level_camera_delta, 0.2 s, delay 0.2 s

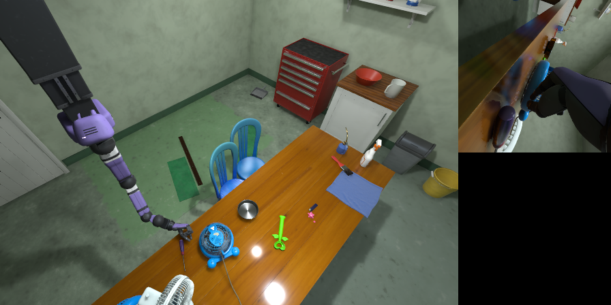R -262 1436 492, 54 38 -75, 81 0 58, 0, tips 16 40 123, 17 57 121, 7 37 86, -8 32 79, -18 32 70. Base. Camera 2238, 0 76 65, 100 0 0

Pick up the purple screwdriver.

R488492495500510500520t499480499i498518502m500500501r500500500l500500501
